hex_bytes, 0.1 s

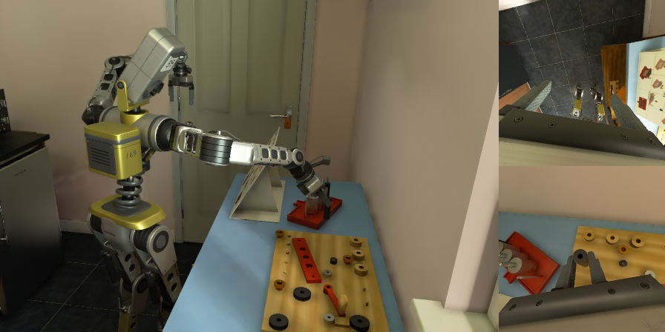R 277 590 1257, 62 77 14, 23 -1 -97, 23. L -311 399 1927, 0 100 0, 85 0 -53, 110. Base. Camera 1626, 1 35 94, 100 -3 0

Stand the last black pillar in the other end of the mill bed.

82E6E87CD8837F2774FF2800800800800800800000800800800
